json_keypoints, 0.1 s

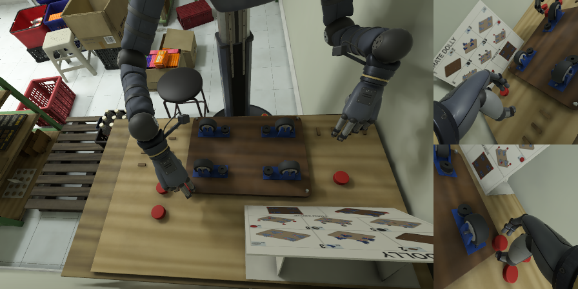R 528 -352 915, 0 0 -100, 96 29 0, 46, tips 15 15 124, 24 76 126, 6 77 125, -10 43 57, -22 42 51. L 526 129 993, 0 0 -100, -73 69 0, 46, tips 16 -16 124, 24 -77 126, 6 -78 126, -10 -40 66, -21 -39 60. Camera 801 -253 1548, -51 4 -86, 25 96 -11
{"right": {"points": [527.9, -352.5, 1035.4, 496.4, -361.9, 915.4, 559.4, -342.6, 915.5], "thumb": [15.2, 15.3, 124.3], "index": [24.3, 75.7, 125.8], "middle": [6.4, 76.6, 125.1], "ring": [-9.9, 42.7, 56.6], "little": [-22.0, 41.6, 51.4]}, "left": {"points": [526.1, 129.0, 1113.3, 501.7, 151.5, 993.3, 550.0, 105.9, 993.3], "thumb": [15.7, -16.1, 124.0], "index": [24.0, -77.3, 125.6], "middle": [6.4, -77.7, 125.7], "ring": [-9.8, -40.4, 65.8], "little": [-21.1, -38.8, 59.7]}}

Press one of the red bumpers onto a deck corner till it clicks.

{"right": {"points": [528.1, -353.2, 1037.1, 494.9, -363.0, 917.1, 561.0, -342.8, 917.1], "thumb": [15.2, 13.6, 124.3], "index": [24.2, 78.6, 125.7], "middle": [6.3, 78.3, 125.1], "ring": [-9.9, 41.1, 61.3], "little": [-21.5, 39.9, 55.6]}, "left": {"points": [526.1, 128.9, 1113.2, 501.7, 151.5, 993.2, 550.0, 105.8, 993.3], "thumb": [15.9, -16.2, 124.0], "index": [24.7, -78.0, 124.9], "ring": [-9.9, -40.6, 65.7], "little": [-20.9, -38.7, 59.7]}}
